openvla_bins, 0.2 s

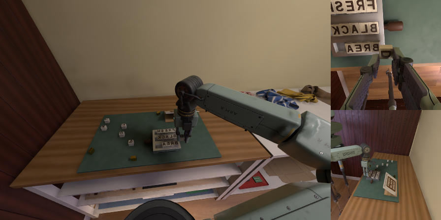R 77 124 503, 1 78 62, 100 -4 4, 23. Base. Camera 515, 0 -79 -62

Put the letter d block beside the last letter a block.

107 127 128 128 180 170 0 128 128 128
